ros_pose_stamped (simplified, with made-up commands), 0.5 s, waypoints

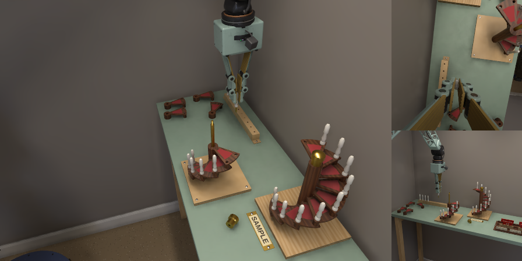R 1002 87 177, 2 1 -100, -100 2 -2, 8. Base. Camera 697 -617 652, 17 76 -63, 96 -27 -7
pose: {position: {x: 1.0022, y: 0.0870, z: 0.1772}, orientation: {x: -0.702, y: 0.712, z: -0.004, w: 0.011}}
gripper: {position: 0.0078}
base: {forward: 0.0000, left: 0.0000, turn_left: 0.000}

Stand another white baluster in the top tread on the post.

pose: {position: {x: 0.9089, y: -0.0913, z: 0.2240}, orientation: {x: -0.705, y: 0.709, z: -0.001, w: -0.001}}
gripper: {position: 0.0003}
base: {forward: 0.0000, left: 0.0002, turn_left: 0.000}
